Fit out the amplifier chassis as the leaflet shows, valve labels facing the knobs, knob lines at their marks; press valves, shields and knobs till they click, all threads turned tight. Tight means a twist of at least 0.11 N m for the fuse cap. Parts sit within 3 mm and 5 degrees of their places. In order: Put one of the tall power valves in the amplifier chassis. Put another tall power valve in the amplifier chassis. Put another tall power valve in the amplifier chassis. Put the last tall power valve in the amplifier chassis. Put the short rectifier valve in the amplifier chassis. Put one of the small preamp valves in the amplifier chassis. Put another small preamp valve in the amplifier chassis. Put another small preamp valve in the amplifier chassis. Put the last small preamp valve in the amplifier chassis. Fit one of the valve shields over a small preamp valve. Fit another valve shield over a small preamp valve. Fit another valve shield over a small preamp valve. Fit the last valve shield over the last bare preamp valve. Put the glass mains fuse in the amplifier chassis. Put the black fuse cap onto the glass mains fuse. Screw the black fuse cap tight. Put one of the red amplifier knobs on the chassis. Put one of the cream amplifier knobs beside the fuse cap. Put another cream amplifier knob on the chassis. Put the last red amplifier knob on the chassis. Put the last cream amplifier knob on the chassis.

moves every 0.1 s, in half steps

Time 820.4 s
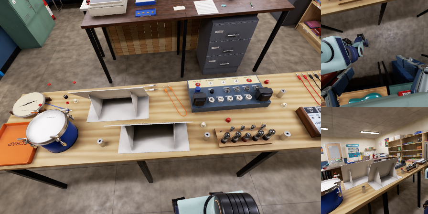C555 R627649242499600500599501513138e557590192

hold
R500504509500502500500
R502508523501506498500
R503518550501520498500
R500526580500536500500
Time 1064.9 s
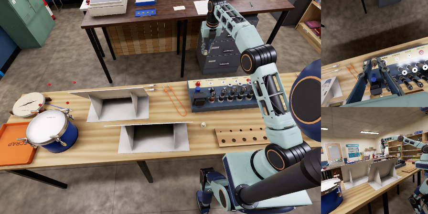C555 R560665466500599514600500503021e582606371

R501502498
R504514495
R510530489
R518556480
R525574472
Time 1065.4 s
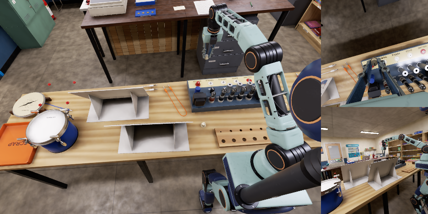C555 R563674463500599514600500503021e583601368

R529588467
R530592465500498500500
R530594465
R530592465
R530590465
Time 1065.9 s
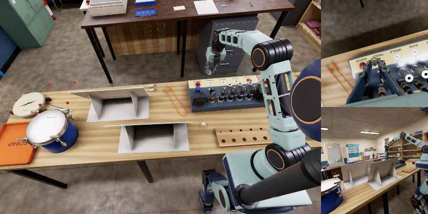C555 R571699453500599514600500504021e586595364

R526584468
R520562476
R512540484
R506518492
hold
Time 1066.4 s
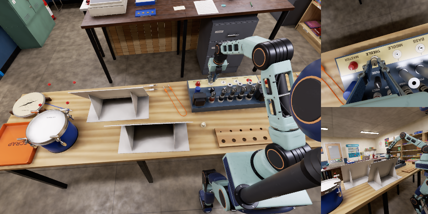C555 R575711448500599514600500503021e587595365

hold
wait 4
R502502501
R503506504
R503510504
R501512503
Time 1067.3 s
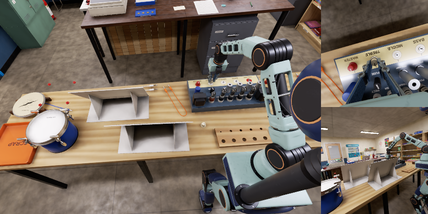C555 R575712449500599514600500503021e587596365

R500512500
R500512500
R500518500
R500522500
R501526498
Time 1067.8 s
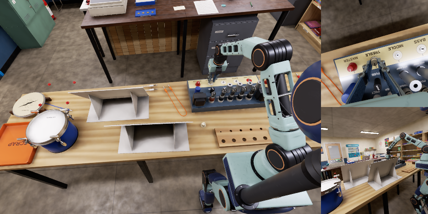C555 R575713449500599515600500503021e587596366

R501530498
R503532499
R502520501
R502524501
R502530501
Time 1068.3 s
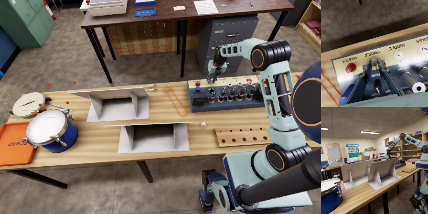C555 R575716449499599515600500504021e587597367

R501504503500500500500
R501504503498500499500
hold
hold
hold
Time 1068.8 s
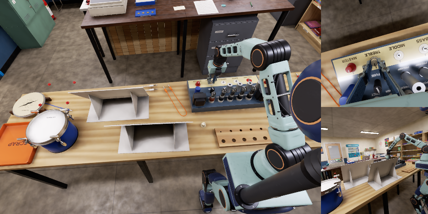C555 R575716449500599515600500503021e587597366

hold
R499502502
hold
hold
hold
R500500500
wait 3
R500500500500500500519
hold
hold
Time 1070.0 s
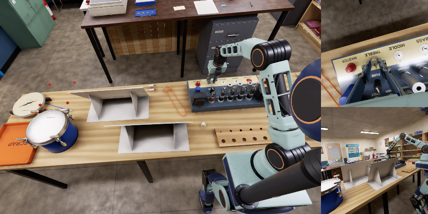C555 R575716449499599515600500503031e587597366

hold
hold
hold
R500486500498500499500
R500468496
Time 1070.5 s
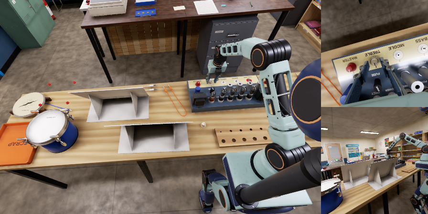C555 R575714449500599514600500504040e587597366

R492444474498490499500
R484430446497480501500
R473428416496470500500
R469436394494462499500
R467448384493458497500
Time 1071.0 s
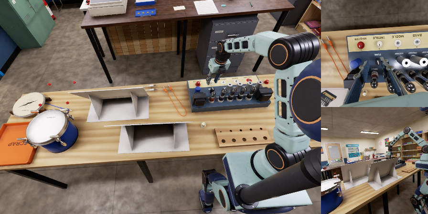C555 R569696429497599511596500528040e590582351

R467458380493456497500
R464470376493454497500
R467488375491452496500
R468518381491450496500
R469550390491448496500
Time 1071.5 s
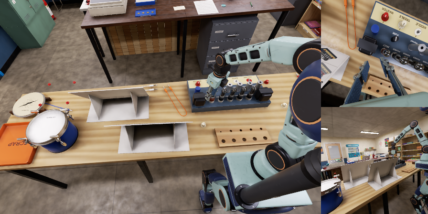C555 R561694396497600505574499567040e594571331

R471582408492450494500
R472602424494454495500
R471604435495462496500
R473592445497472496500
R479566457498484499500
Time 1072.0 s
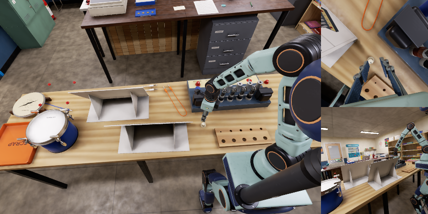C555 R553719378501600500546499589040e586576338

R485540471497492501500
R493516486
R497504496500500500500
hold
hold
hold
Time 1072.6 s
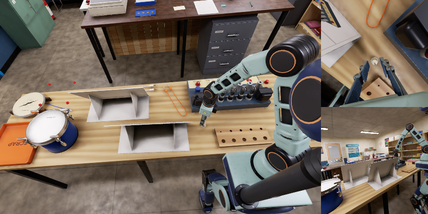C555 R552722375500600500545500589040e583577340

R506514496
R511530492500502500500
R510540494
R506536496
R503522499
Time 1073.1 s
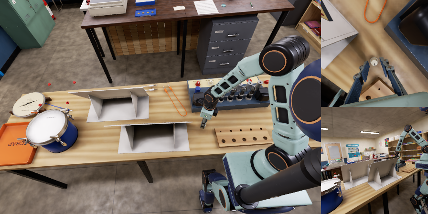C555 R554729374500600500546500589040e580581345

hold
hold
R500498500500500500473
R500500500
hold
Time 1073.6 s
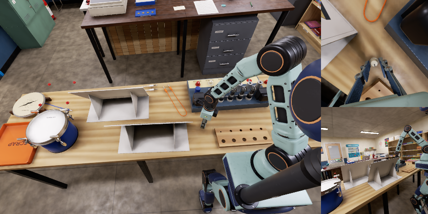C555 R554730374500600500546500589028e580581345

hold
hold
hold
hold
hold
R499482502
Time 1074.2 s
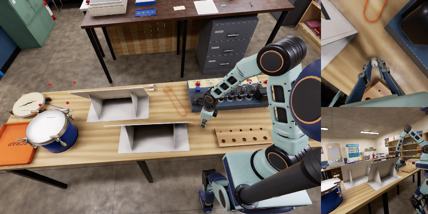C555 R554730374500600500546500589021e580581345

R502462505502502501500
R509432518500508500500
R516406536500512500500
R524394556498518499500
R532394568498524499500
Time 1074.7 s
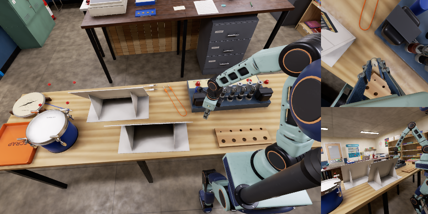C555 R557711381500600501553499585021e589573335

R536400582500526500500
R540408588500528500500
R544420599500534500500
R549438606500538500500
R558464614500542500500
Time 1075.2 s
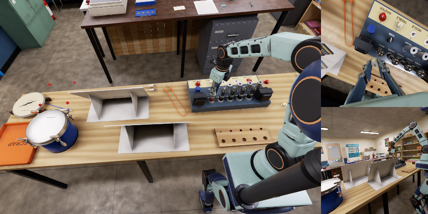C555 R568687406500600500575500566021e595572335

R562492616500544500500
R565522613501546498500
R564546606503546499500
R565566600503544499500
R567576592503542499500
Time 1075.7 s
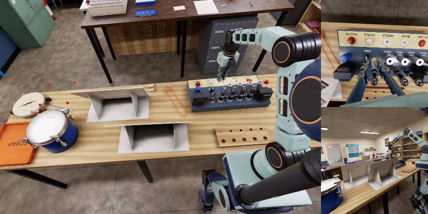C555 R584694435500600499595500530021e596586357

R563582581503538499500
R557578567504534500500
R544562543504524502500
R529540523502514501500
R514518509
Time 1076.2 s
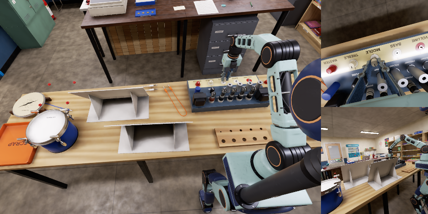C555 R597711450499600499600501505021e599601372

R503506504
hold
hold
hold
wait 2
R500504500
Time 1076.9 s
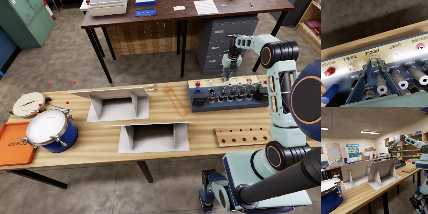C555 R598712450500600500600500504021e599602372

R498506499
R498510499
R498512499
R500512500
R500512500
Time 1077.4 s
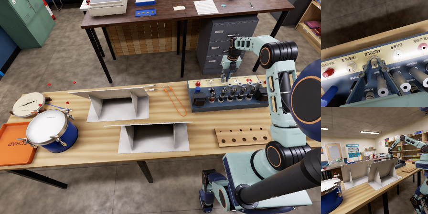C555 R597715450500600500600500504021e599603373

R500512500
R500512500
R500512500
R500514500
R500520500
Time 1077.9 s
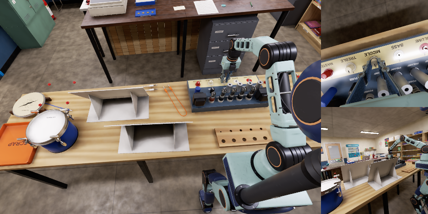C555 R597716450500600500600500504021e599604373

R500524500
R501528498
R501502503
R500502500
hold
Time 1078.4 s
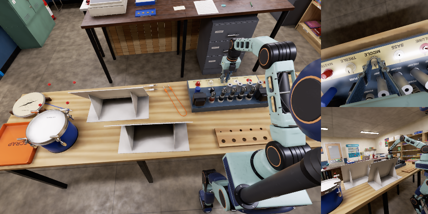C555 R597716450500600500600500504021e599604373

hold
hold
hold
R500502500500500500519
R501502498
hold
